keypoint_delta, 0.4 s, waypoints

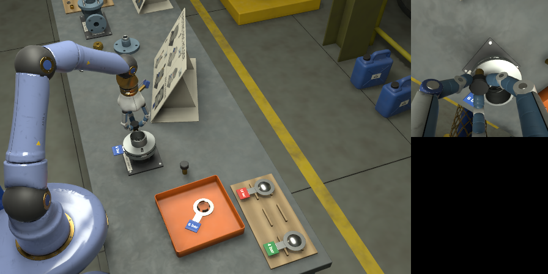R -254 1079 1081, -1 100 0, 50 0 -87, 26, tips 0 -21 146, 17 10 146, -20 10 146. Base. Camera 1222, 0 73 68, 100 0 0

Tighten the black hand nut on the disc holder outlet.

R499500501536501487469500509t500516492i479490488m521489488 B500500500
